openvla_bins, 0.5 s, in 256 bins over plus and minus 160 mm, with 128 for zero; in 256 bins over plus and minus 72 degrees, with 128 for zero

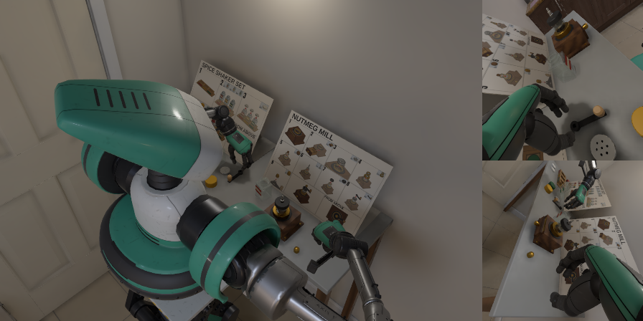R 252 255 1194, 23 54 81, -45 -68 58, 33, tips 15 23 124, 24 70 125, 6 71 125, -10 40 66, -22 39 59. L -6 13 1590, 1 71 70, -79 -42 44, 33, tips 15 -23 124, 24 -71 126, 6 -71 125, -10 -40 66, -22 -39 60. Base. Camera 2051, -1 -72 -70

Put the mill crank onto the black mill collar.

128 128 128 128 128 128 87 128 128 128 128 128 128 128 128 128 128 128 128 128 128 128 129 132 131 128 128 129 88 128 128 128 128 128 128 128 128 128 128 128 128 128 128 128 128 128 128
